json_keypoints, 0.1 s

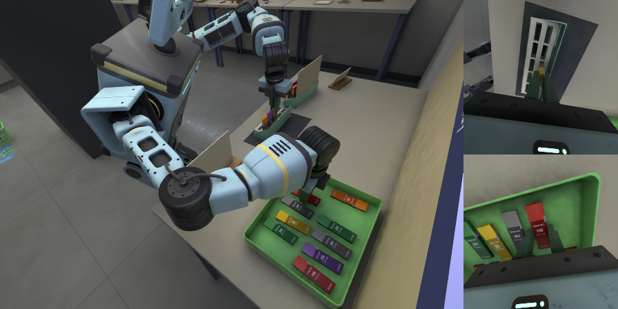R 568 -330 17, -1 0 -100, 55 83 0, 28. L 483 13 93, 1 1 -100, 85 -53 1, 8. Base. Camera 459 -692 582, -18 67 -72, 98 11 -13
{"right": {"points": [568.9, -329.5, 136.8, 555.0, -349.6, 16.9, 581.6, -309.5, 16.7]}, "left": {"points": [481.3, 12.3, 213.2, 495.0, 5.7, 93.3, 471.1, 20.5, 93.1]}, "base": [0.0, 0.0, 0.000]}

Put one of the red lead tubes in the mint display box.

{"right": {"points": [569.1, -329.7, 136.8, 557.0, -346.9, 16.8, 579.9, -312.2, 16.7]}, "left": {"points": [481.2, 12.3, 213.3, 501.2, 1.7, 93.5, 464.6, 24.4, 93.1]}}
